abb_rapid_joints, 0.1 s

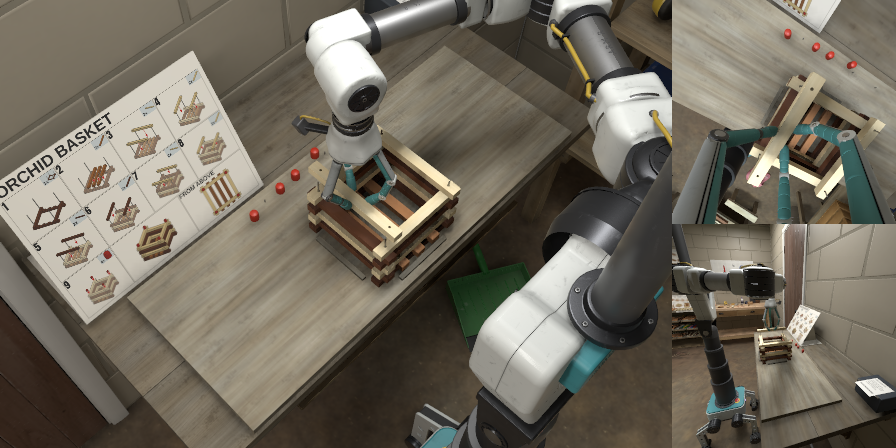R joints 87 40 -88 111 -93 92 -19, 419 -88 182, -1 -3 -100, 0 -100 3, 26, tips 0 -17 198, 18 11 199, -18 11 200. Torso joints 459. Base. Camera -75 430 1264, 38 -36 -85, -70 -71 -1
MoveAbsJ [87.2,39.8,-88.4,111.3,-92.6,92.4,-18.7], vmax, fine, tool0;
g_MoveTo 26.0;
Set_thumb [0.0,-16.7,198.4];
Set_index [17.7,10.7,199.4];
Set_middle [-17.8,10.8,199.8];
Set_torso [459.1];
Set_base [0.0,0.0,0.0];

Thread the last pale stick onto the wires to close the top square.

MoveAbsJ [87.6,37.4,-89.0,110.3,-92.7,93.7,-17.1], vmax, fine, tool0;
g_MoveTo 11.4;
Set_thumb [0.0,-1.9,193.6];
Set_index [11.3,-1.7,195.8];
Set_middle [-11.3,-2.1,196.3];
Set_base [0.0,0.1,0.0];
